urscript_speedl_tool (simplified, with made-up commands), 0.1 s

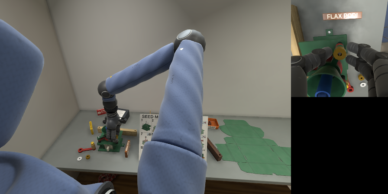R -197 673 632, 0 100 0, -21 0 -98, 29, tips 0 -27 177, 15 25 178, -15 25 178. Base. Camera 798, 0 51 86, 100 1 0

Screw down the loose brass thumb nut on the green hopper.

speedl(in_tool([0.000, 0.000, 0.000, 0.00, 0.00, 0.00]), a=5)
rq_move(208)
set_thumb([0.000, 0.025, 0.000])
set_index([0.000, -0.024, -0.002])
set_middle([0.000, -0.018, 0.000])
set_base([0.000, 0.000, 0.00])
